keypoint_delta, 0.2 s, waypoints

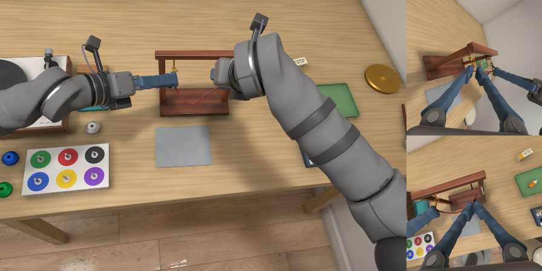R 106 542 420, -5 85 53, 100 7 -2, 0. L -23 563 431, 78 39 49, 58 -74 -33, 7. Camera 750, 9 88 46, 100 -10 0

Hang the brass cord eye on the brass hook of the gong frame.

R500500500496499500504500500 L500500500504495498496505502
